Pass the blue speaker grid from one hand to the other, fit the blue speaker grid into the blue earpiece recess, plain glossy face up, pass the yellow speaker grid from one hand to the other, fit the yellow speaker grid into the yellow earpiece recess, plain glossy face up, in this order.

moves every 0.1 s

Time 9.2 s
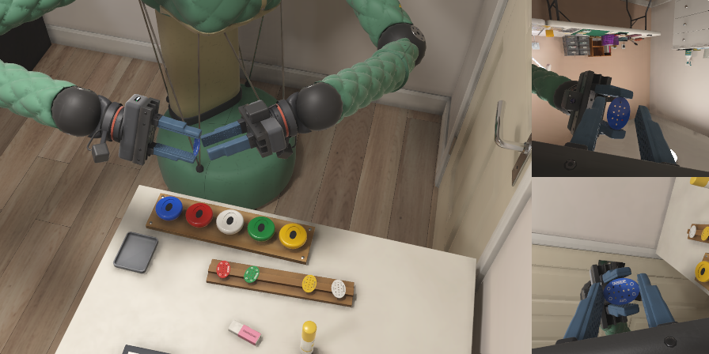C551 R473701429596515476477591466039e320711517 L476704431407512464532474409035e587744552

R500498503 L498497501
L495497500500499500500
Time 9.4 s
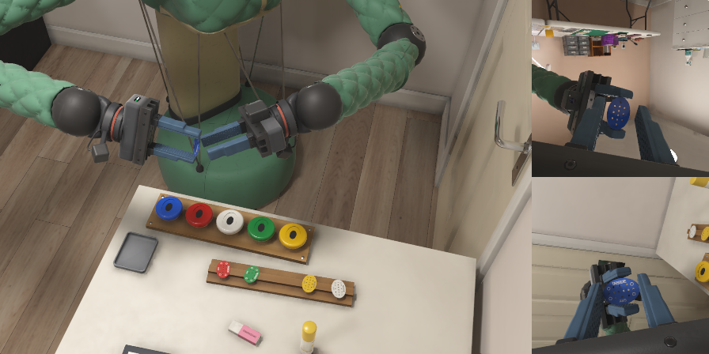C551 R473701429596515476477591466039e320711517 L475704431408512464533474409035e587744552

L493496500
L493496500
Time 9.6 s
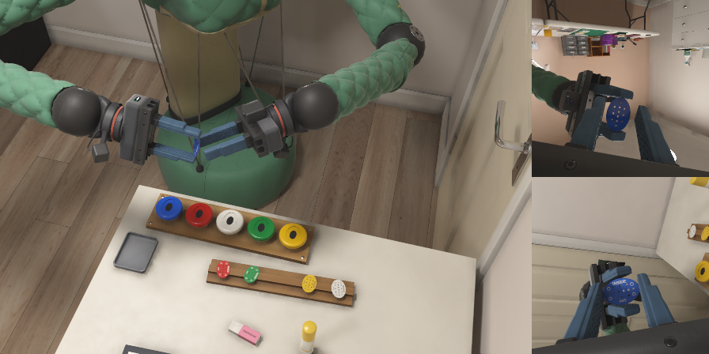C551 R473701429596515476478591466039e320711517 L474704431408512463533474409035e586743552

L495496500
L497496500
